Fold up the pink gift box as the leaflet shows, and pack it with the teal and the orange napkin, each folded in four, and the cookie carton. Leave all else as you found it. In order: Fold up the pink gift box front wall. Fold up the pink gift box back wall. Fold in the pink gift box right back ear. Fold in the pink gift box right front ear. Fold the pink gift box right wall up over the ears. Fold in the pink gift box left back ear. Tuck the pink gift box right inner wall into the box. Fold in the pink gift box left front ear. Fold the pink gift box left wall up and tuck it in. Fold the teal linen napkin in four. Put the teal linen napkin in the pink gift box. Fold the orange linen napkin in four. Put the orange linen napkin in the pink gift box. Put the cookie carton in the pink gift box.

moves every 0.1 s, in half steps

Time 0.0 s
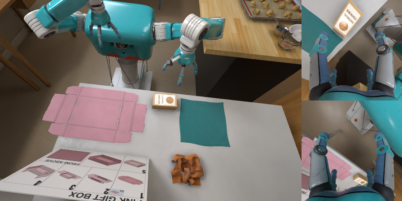C562 R445624410500600500599500488126t500427623i572500623m500572623r428500623e383605400 L537626359500600500401500512126t500573623i573500623m500427623r427500623e578606408

R501498503 L501496503
R501492503 L501492503
R500480504e499482506 L500478504e499486502
R500466504497500501500e497464510 L500462504497500501500e500470504
R501452507e498454512 L499450506e499456506
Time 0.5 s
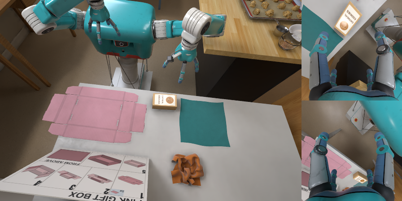C562 R445619411499600498599500488126t500427623i572500623m500572623r428500623e383601401 L537620359499600499401499512126t500573623i573500623m500427623r427500623e578603409

R502444505e500452513 L500444504e494452503
R500444500e500454513 L500446500e491450504
R500452500e499458511 L500452500e494454503
R501458503e497460510 L501456503e496458503
R499460502e497460510 L501458503e496460503
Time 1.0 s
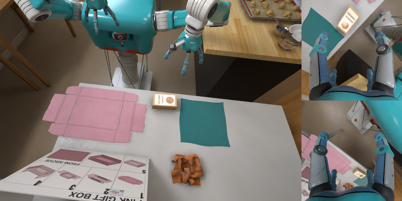C562 R445607411499600499599500488126t500427623i572500623m500572623r428500623e383588404 L537609359499600499401499512126t500573623i573500623m500427623r427500623e577590410

R500460500e498462508 L500460500e496462503
R500458500e499462506 L500458500e497462501
R500456500e498460508 L500456500e497458501
R500456500e498460508 L500458500e496458500
R500464500501500498500e497464505 L500466500501500498500e497464501
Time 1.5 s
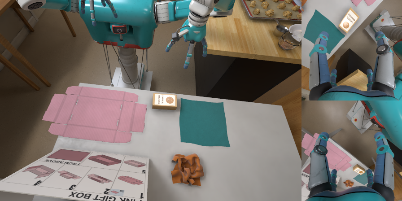C562 R445595411500600499599500488126t500427623i572500623m500572623r428500623e383577407 L537597359499600499401499512126t500573623i573500623m500427623r427500623e576580411

R500480500e495478502 L500480500e500474500
R500492500
L500498500
R500496500
L501494503
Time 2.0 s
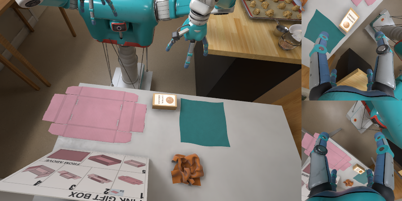C562 R445594410500600499599500488126t500427623i572500623m500572623r428500623e382575407 L537597358500600500401500512126t500573623i573500623m500427623r427500623e576576411

hold
B503500500
B513500500
B527500500
R498498495502500501500 L498500495502500501500 B540500500
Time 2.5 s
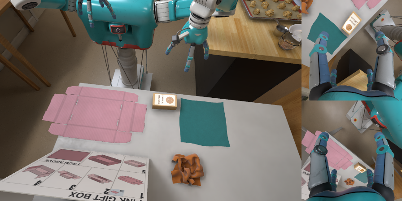C562 R444594405500600499599500488126t500427623i572500623m500572623r428500623e381574401 L536596353500600499401500512126t500573623i573500623m500427623r427500623e575576405

B550500500
B555500500
B556500500
B552500500
B544500500
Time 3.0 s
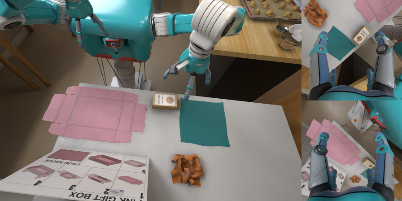C562 R441594376500600500599500488126t500427623i572500623m500572623r428500623e378574373 L532597325499600500401499512126t500573623i573500623m500427623r427500623e571576377

B531500500
B516500500
hold
hold
hold
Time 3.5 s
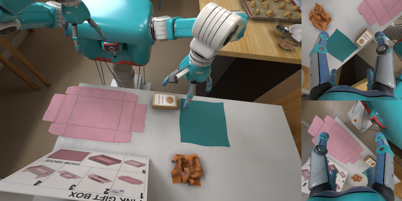C562 R440594369500600499599500488126t500427623i572500623m500572623r428500623e377574365 L532596317499600500401499512126t500573623i573500623m500427623r427500623e570576369

hold
hold
hold
hold
hold
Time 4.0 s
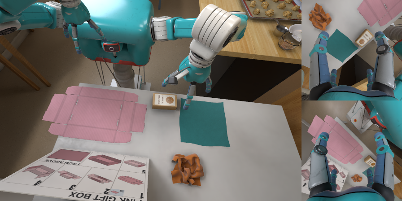C562 R440594368500600500599500488126t500427623i572500623m500572623r428500623e377574365 L531596317499600500401499512126t500573623i573500623m500427623r427500623e570576369

hold
hold
Rt500510504i495500502m500495502r505500502
Rt500532509i485500506m500485506r515500506
Rt500559505i465500509m500465509r535500509
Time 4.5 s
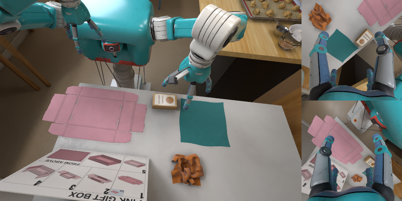C562 R440594368500600500599500488105t500446630i565500627m500565627r435500627e377574365 L532596317499600500401499512126t500573623i573500623m500427623r427500623e570576369

Rt500576490i455500506m500455506r545500506
Rt500566479i458500502m500458502r542500502
Rt500540481
Ri493500500m500493500r507500500
Ri496500498m500496498r504500498
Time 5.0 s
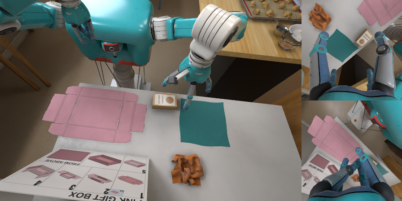C562 R440594368500600500599500488000t500519615i523500632m500526632r477500632e377574365 L532596317499600500401499512126t500573623i573500623m500427623r427500623e570576369

Rt500497502i494500490m500489490r506500490
Rt500487507i493500475m500490474r507500475
Rt500482509i500500467m500496464r500500467
Rt500485508i506500472m500498466r494500472
Rt500491505i507500482m500495477r493500482
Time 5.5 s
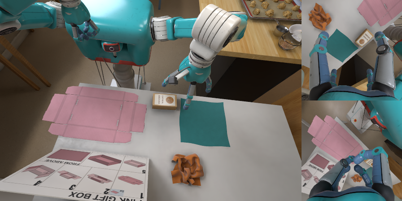C562 R440594368500600500599500488000t500504622i516500597m500517596r484500597e377574365 L532596317499600500401499512126t500573623i573500623m500427623r427500623e570576369

Rt500496501m500503494
Rt500496501m500502497
R499498502 L499498502t500497500i497500500m500503500r503500500
R489508503500508500500i501500499r499500499e481494506 L485508503500488500500t500489500i489500500m500511500r511500500
R475520505500520500500e458490511 L465520506500472500500t500488500i488500500m500512500r512500500e493490501
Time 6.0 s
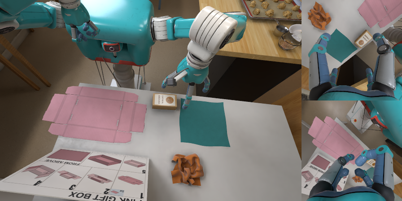C562 R438596369500600500599500484006t500500623i519500591m500519591r481500591e376574365 L529598317499600500400499506118t500566624i566500624m500434624r434500624e570577369

R465524506500524500500e447488519 L453526507500464500500t500490500i489500500m500511500r511500500e491488500
R465526506500526500500e445486523 L451526507500464500500t500493500i489500500m500511500r511500500e489492494
R468526505500526500500e447484526 L452528506500464500500t500494500i489500500m500511500r511500500
R468526505500526500500e451484528 L454526505500464500500t500495500i489500500m500511500r511500500
R465526506500526500500e454494523 L453526507500462500500t500495500i489500500m500511500r511500500
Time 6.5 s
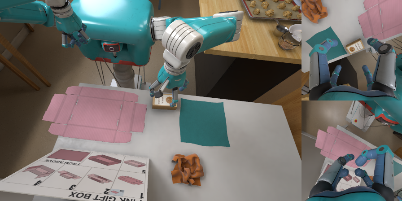C562 R429604370500600500592500460006t500500623i519500591m500519591r481500591e362570371 L516607318500600500404500472091t500554624i550500623m500450623r450500623e567575367

R465524506500524500500 L453526507497462501500t500493500i489500500m500511500r511500500
R465526506500524500500 L452526506497464501500t500492500i495500500m500505500r505500500
R465526506500526500500 L452526506500464500500t500491500i495500500m500505500r505500500
R465526506500526500500 L453528507500464500500t500491500
R468526505500526500500 L454528505500464500500t500501499i495500499m500505499r505500499
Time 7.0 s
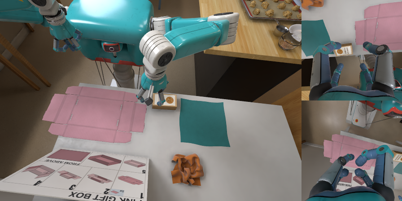C562 R420612371500600500580500440006t500500623i519500591m500519591r481500591e351572375 L503615319500600500419500441070t500542624i541500624m500459624r459500624e562574363

R468526505500526500500 L454526505500464500500t500493499i483500497m500516497r516500497
R466526504500524500500 L452526506500462500500t500497499i497500499m500503499r503500499
R465526506500524500500 L453528507499462502500t500489499i490500498m500510498r510500498
R465526506500526500500 L453528507499464502500t500500501i508500501m500492501r492500501
R468526505500526500500 L454526505500464500500m500493501r493500501
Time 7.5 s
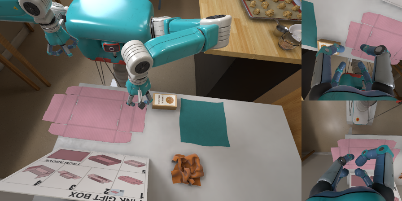C562 R410620372500600500563500422006t500500623i519500591m500519591r481500591e341576380 L490623321500600500444500417058t500537623i534500622m500466622r466500622e554574358

R468528505500526500500 L452526506500464500500
R469528506500524500500 L452526506500464500500
R472528505500524500500 L453526507498464499500
R476532503500524500500 L454526505498462499500
R480534503500524500500 L454528505499462502500t500500499
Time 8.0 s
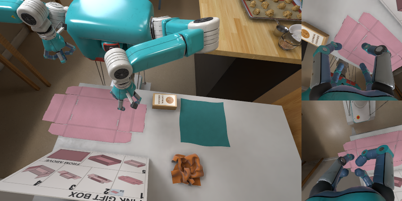C562 R403629373500600500543500410006t500500623i519500591m500519591r481500591e333580384 L477632322501600500476500403066t500540624i539500623m500461623r461500623e544574353

R484536505500524500500 L454530505499464502500
R486538504500524500500 L456530506500464500500
R487538502500522500500 L458532507500464500500
R487538502500522500500 L460536506499464502500
R489538503500524500500 L462538507499464502500
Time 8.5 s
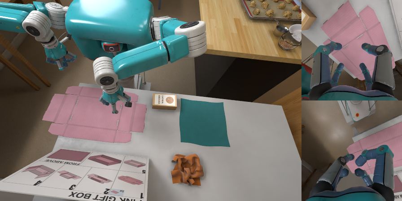C562 R399641373500600500523500403006t500500623i519500591m500519591r481500591e329584386 L466642323500600500510500400066t500540623i539500623m500461623r461500623e534575349

R489540503500524500500 L462540507500462500500
R489540503500522500500 L463542505498462499500e457504491
R487540502500522500500 L464542503498464499500e456506492
R489538503498522499500 L463540505499464502500e459510492
R489538503499522502500e485560485 L467542507499464502500
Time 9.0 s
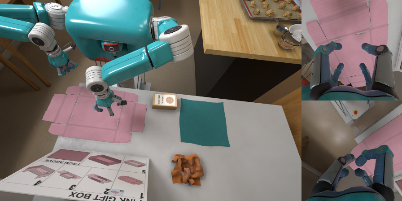C562 R396651374500600500503500400006t500500623i519500591m500519591r481500591e326589386 L457653324500600500540500408066t500540623i539500623m500461623r461500623e523577346

R494532503501516503500e489616465 L475532505500470500500
R496524503500514500500e493660462 L483524502500478500500
R495516502498512499500e506666472 L487518502500482500500
R494516503500512500500e518652483 L489516503500482500500
R495512502501510498500e522614493 L489522503500486500500
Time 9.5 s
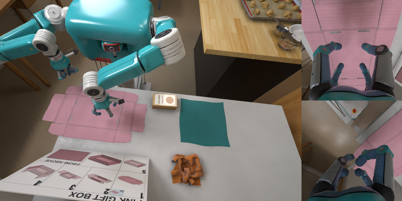C562 R394659374500600500489500401006t500500623i519500591m500519591r481500591e326626378 L451661325500600500560500420066t500540623i539500623m500461623r461500623e516580345

R497506501e513558500 L489532503
R499500502500502500500e504516500 L492540502
L495542502
L499536502
L499516502
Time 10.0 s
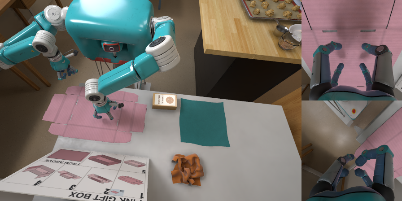C562 R394659374500600500487500401006t500500623i519500591m500519591r481500591e328634379 L450672325500600501561500421066t500540623i539500623m500461623r461500623e513585343

hold
hold
hold
hold
hold
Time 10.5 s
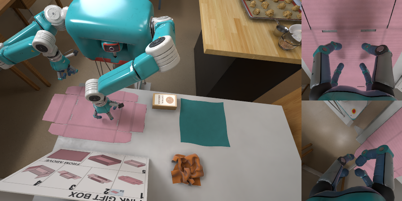C562 R394659374500600500487500401006t500500623i519500591m500519591r481500591e328634378 L450672325500600500561500421066t500540623i539500623m500461623r461500623e513586343

L501494503
hold
hold
hold
hold
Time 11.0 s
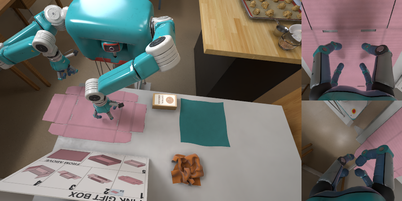C562 R394659374500600500487500401006t500500623i519500591m500519591r481500591e328634378 L450671325500600500561500421066t500540623i539500623m500461623r461500623e513585343

L502502501
L502506501
L501508503
L499506502
L499506502
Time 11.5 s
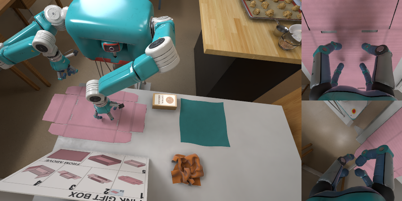C562 R394659374500600500487500401006t500500623i519500591m500519591r481500591e328634378 L450674325500600500561500421066t500540623i539500623m500461623r461500623e512586342

L500506500
L501506503
L501506503
L499506502
L499506502
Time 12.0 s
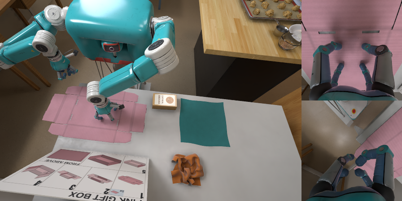C562 R394659374500600500487500401006t500500623i519500591m500519591r481500591e328634378 L450676325500600500561500421066t500540623i539500623m500461623r461500623e512588342

L501498503
L502496501
Lr499500501
hold
hold
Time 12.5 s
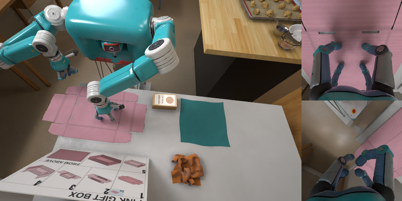C562 R394659374500600500487500401006t500500623i519500591m500519591r481500591e328634379 L450675325500600500561500421066t500540623i539500623m500460623r461500623e512588342

L499498502
hold
hold
L499500502
L499502502
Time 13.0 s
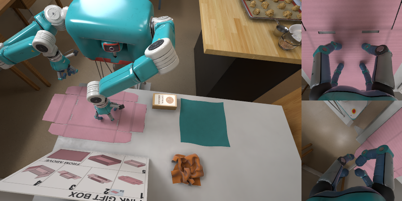C562 R394659374500600500487500401006t500500623i519500591m500519591r481500591e328634379 L450676325500600500561500421066t500540623i539500623m500460623r461500623e512588342

Lr498500500
L501502503
hold
L498502504
L494502503m500500501r497500501
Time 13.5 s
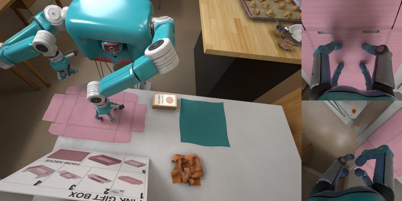C562 R394659374500600500487500401006t500500623i519500591m500519591r481500591e328634379 L450676325500600500561500421066t500540623i540500623m500461623r461500623e512588342

L486502504
L482502504
L480504503m500498501r496500501
L479502505m500497501
L479502505m500496501
